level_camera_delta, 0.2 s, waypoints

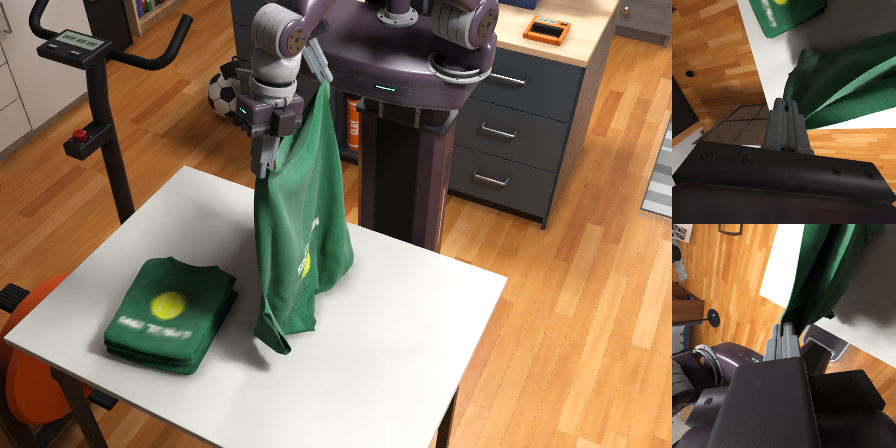R -32 737 1162, 43 83 -35, -90 42 -12, 2. L -128 735 900, -18 97 -17, 75 25 61, 3. Base. Camera 1984, -1 69 72, 100 1 0

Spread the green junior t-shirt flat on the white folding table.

R504500508500500500498 L500500501518405516499 B501501500
